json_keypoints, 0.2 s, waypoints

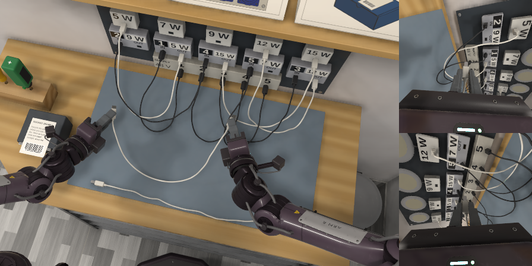R 556 -75 220, 88 33 -34, -25 -28 -93, 13. L 535 268 158, 89 -32 -34, 26 -26 93, 13. Base. Camera 149 -69 1202, 35 7 -93, 21 -98 0
{"right": {"points": [450.0, -113.8, 260.9, 560.0, -70.1, 235.4, 551.7, -79.2, 205.0]}, "left": {"points": [429.2, 306.0, 199.2, 539.8, 263.8, 173.7, 531.1, 272.3, 143.2]}, "base": [0.0, 0.0, 0.000]}

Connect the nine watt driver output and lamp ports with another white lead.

{"right": {"points": [467.9, -99.6, 266.0, 574.5, -46.3, 248.7, 571.3, -50.0, 229.3]}, "left": {"points": [439.9, 311.3, 190.8, 547.3, 259.8, 172.8, 543.9, 263.5, 153.4]}, "base": [-0.1, 0.0, 0.000]}
